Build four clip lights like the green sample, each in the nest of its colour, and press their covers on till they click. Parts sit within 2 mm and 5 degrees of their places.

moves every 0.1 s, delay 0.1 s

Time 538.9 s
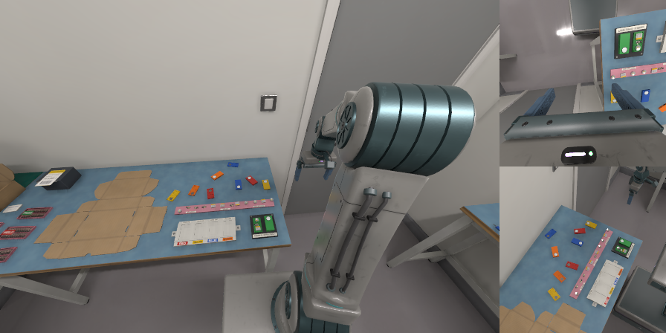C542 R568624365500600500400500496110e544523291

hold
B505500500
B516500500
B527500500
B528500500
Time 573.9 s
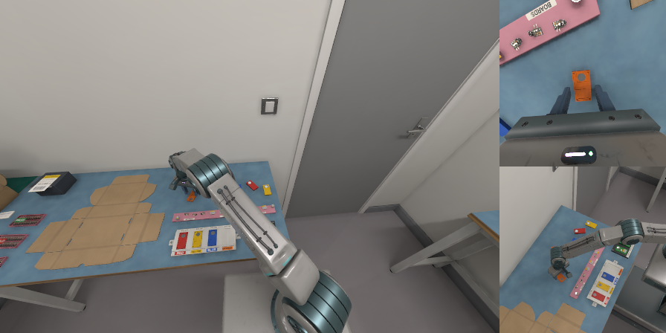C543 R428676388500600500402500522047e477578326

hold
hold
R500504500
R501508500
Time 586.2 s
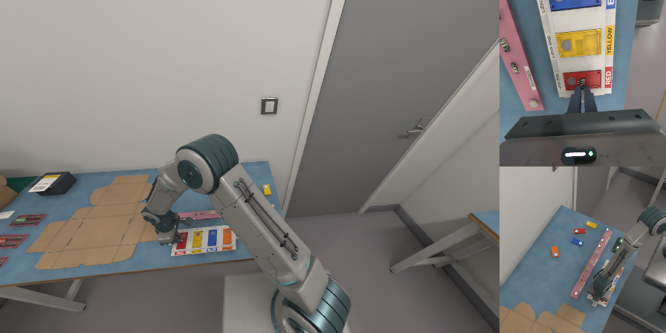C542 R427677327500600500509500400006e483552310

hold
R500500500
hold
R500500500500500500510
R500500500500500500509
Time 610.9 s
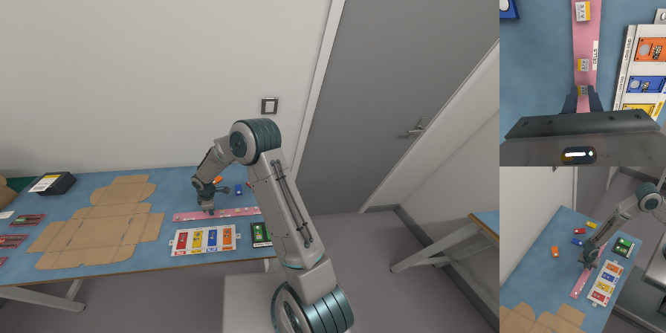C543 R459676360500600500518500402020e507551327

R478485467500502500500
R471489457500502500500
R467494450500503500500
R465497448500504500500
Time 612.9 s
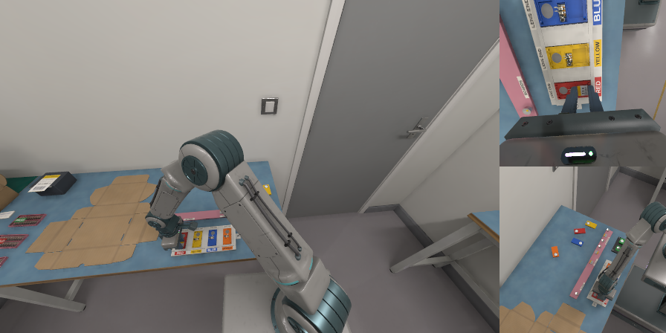C542 R432677322500600500509500400020e486549309

R500500500
hold
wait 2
R500500500501500500509
hold
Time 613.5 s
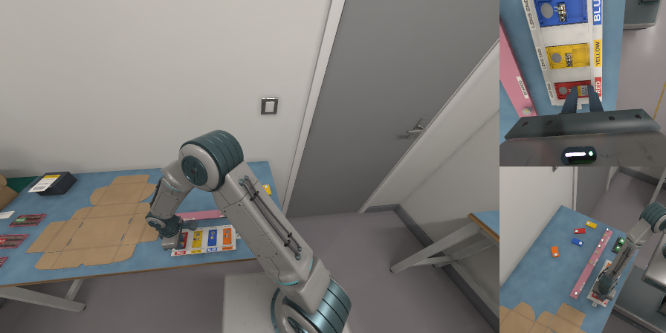C542 R432677322500600500509500400020e486549309

hold
hold
hold
hold
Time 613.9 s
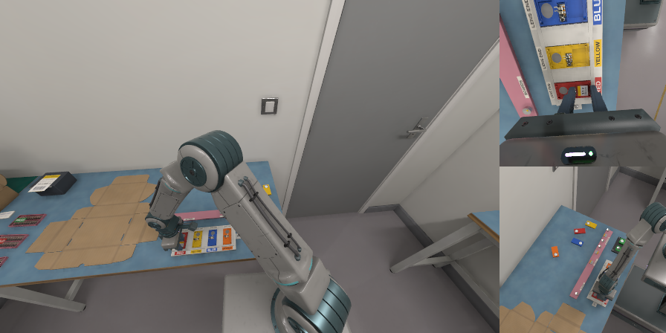C543 R432677322500600500509500400029e485549309

R500494500
R502487501
R508484508
R516486516
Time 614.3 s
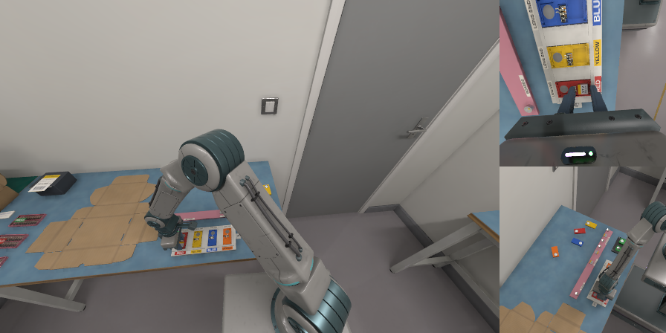C543 R432675322500600500509500400029e487548308

R526489527
R533492535500501500500
R538494540
R540496542
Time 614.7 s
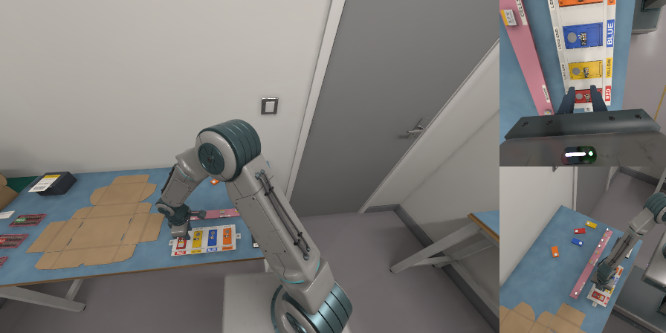C542 R442670332500600500509500400029e495544312

R541498542
R541500542
R538502540
R535504537
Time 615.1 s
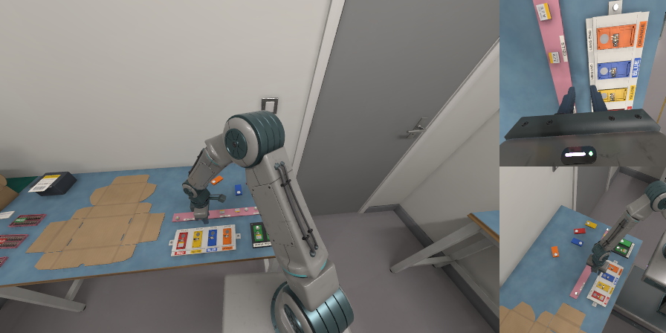C542 R458669349500600500508500400029e507543318

R527506528500501500500
R519509519
R509510509
R503510503
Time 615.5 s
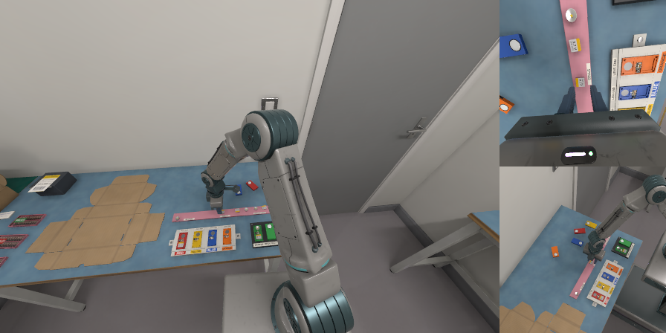C543 R470671360500600500508500400029e514545324

R500507500
hold
hold
hold
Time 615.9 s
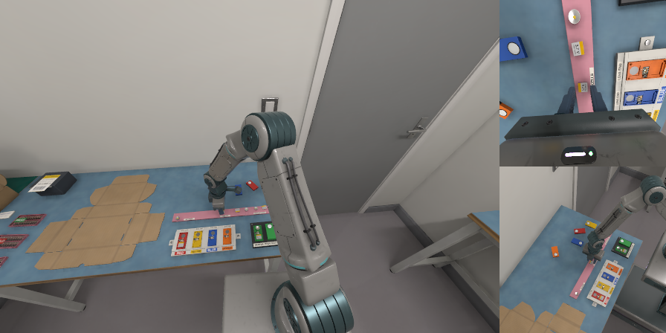C542 R471674361500600500508500400029e513547326

R500503500500501500500
R500507500500502500500
R500510500500502500500
R500509500
hold
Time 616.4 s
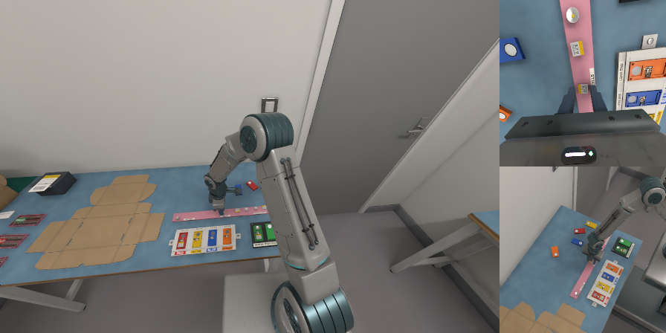C543 R471677361500600500506500400029e512548327

hold
hold
R500500500500500500489
hold
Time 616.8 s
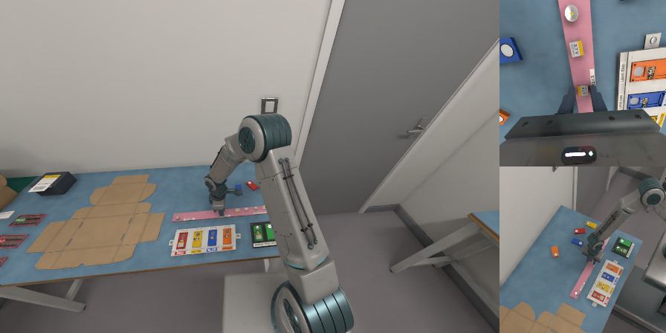C542 R471678361500600500505500400029e512549327

hold
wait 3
R500494500
R499487498
R494482490
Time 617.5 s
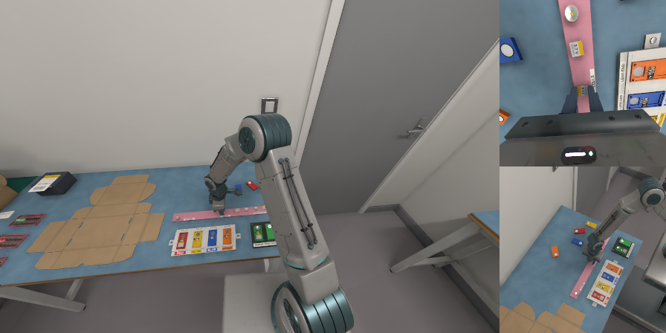C543 R471676361500600500505500400020e513547326

R489483480
R481486468500499500500
R476490458
R472494450500498500500
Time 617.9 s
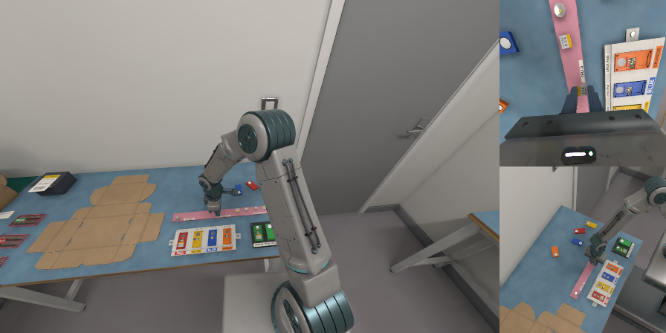C543 R466671354500600500506500400020e511543321

R471496449
R472500451499498500500
R474503455
R480508465
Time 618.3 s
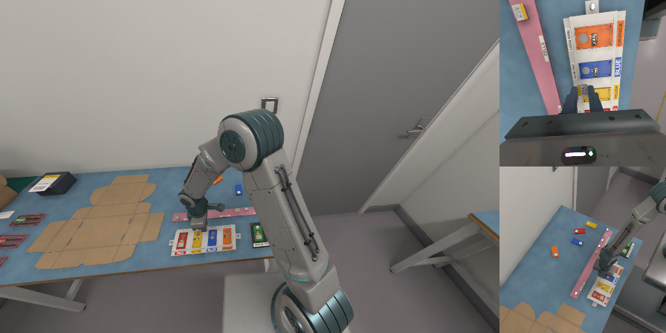C542 R454669334500600500508500400020e503540312

R487512476500499500500
R494513489
R498512497
R500507500
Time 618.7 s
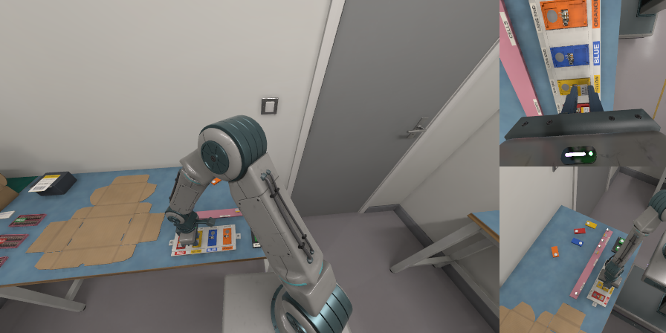C542 R448673323500600500509500400020e496541308

hold
R500500500
hold
hold
R500502500
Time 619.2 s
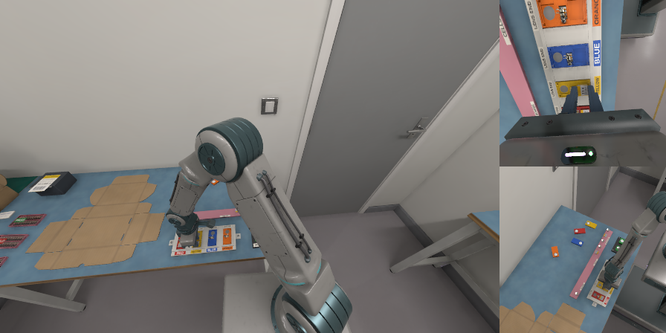C543 R448675323500600500509500400020e495543309

R500503500
R500504500
R500504500
hold
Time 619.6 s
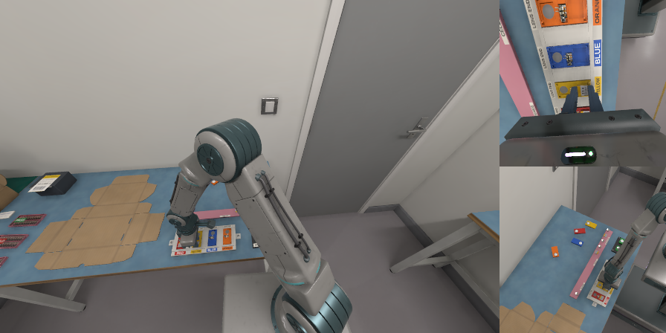C542 R448677323500600500509500400020e494543309

hold
hold
R501500500500501500509
hold
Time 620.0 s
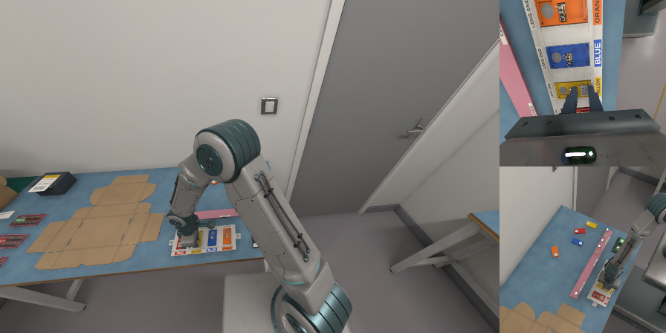C542 R448677323500600500509500400022e494544309

R500500500500500500500
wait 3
R501494500
R502487501
R508484508
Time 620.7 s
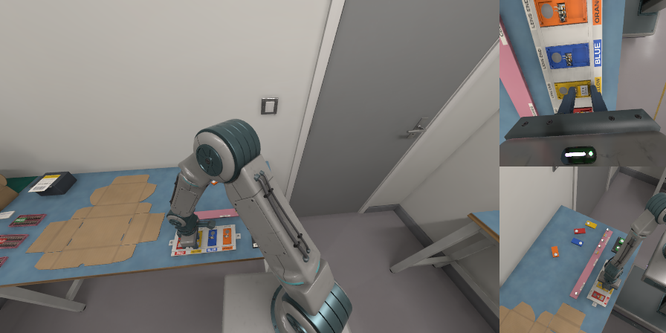C543 R448676323500600500509500400029e494543309

R516486516500499500500
R528490527
R536492535500499500500
R541494541500498500500
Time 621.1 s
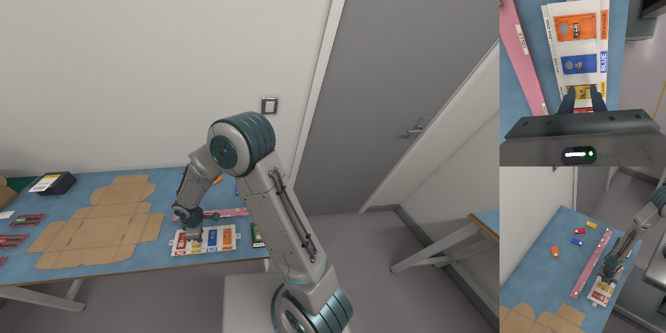C542 R454671329500600500510500400029e502540310

R543496543
R544498544500498500500
R544500543
R542502540500498500500
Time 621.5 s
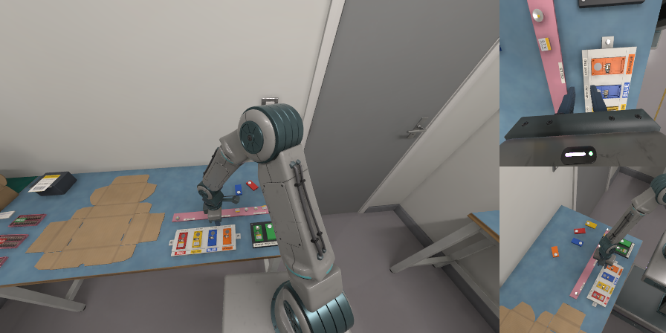C542 R474669348500600500513500401029e518539319

R537504536
R528507528501499500500
R519509520
R510510510
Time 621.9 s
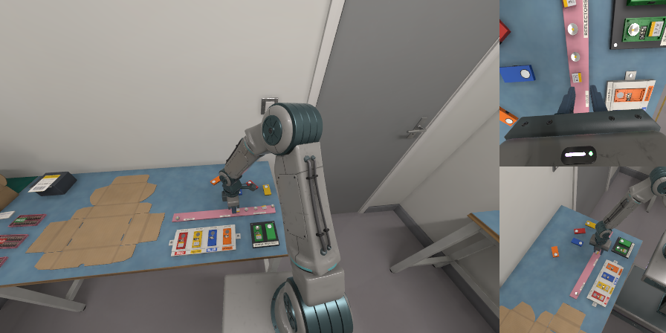C543 R487670361499600500514500401029e525541323

R504510503
hold
R499502500
hold
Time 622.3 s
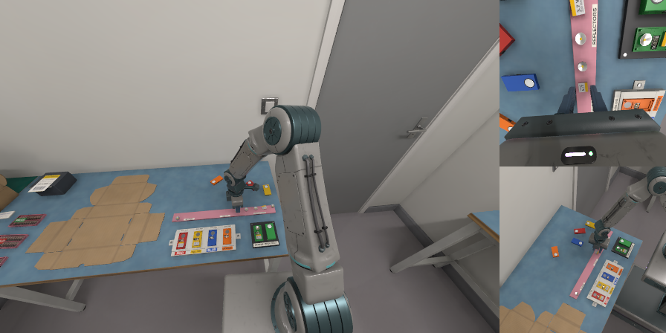C543 R490674363500600500514500401029e525543326

hold
R500504499500499500500
R500508499
R500510499500499500500
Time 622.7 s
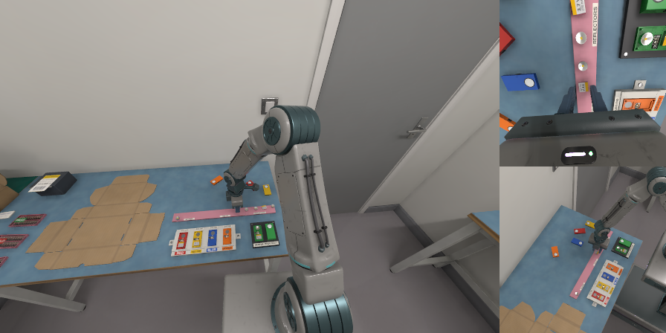C542 R490675363500600500515500401029e525544326

R500508500
R500505500
R500502500
hold
